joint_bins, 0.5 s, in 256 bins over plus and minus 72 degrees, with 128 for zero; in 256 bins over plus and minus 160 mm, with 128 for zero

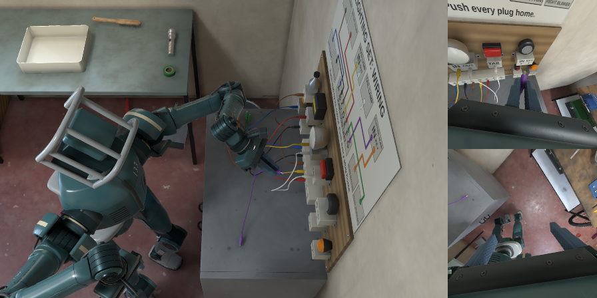R joints 160 49 -118 100 -42 111 -131, 323 -252 1339, 0 0 -100, 0 -100 0, 110. L joints 94 54 -55 119 63 -101 58, 499 252 1284, 77 7 -64, 10 -100 1, 10. Torso joints 452. Base. Camera 671 -365 2421, -26 46 -85, 88 47 -1

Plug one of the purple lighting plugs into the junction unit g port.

128 128 128 128 128 128 128 255 125 99 105 77 127 126 146 0 128 128 128 128
